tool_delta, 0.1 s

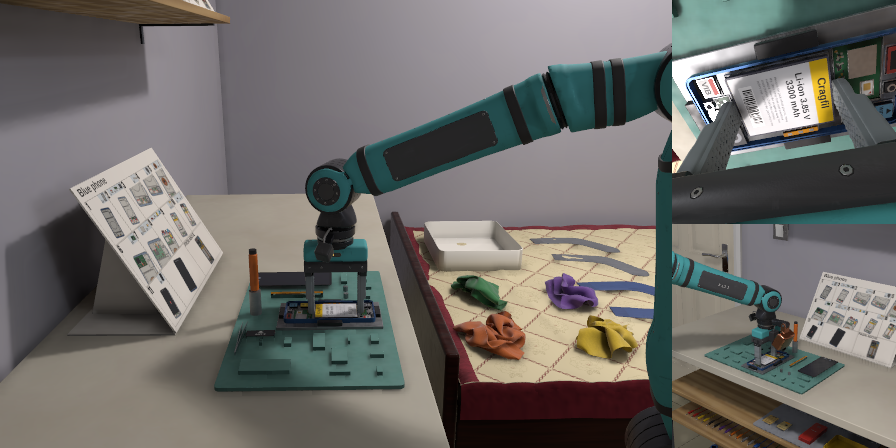R -4 443 967, 0 100 0, -100 0 -1, 78. Base. Camera 1274, 0 29 96, 100 1 0

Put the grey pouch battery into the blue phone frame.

R499499500500500500502 B500500500
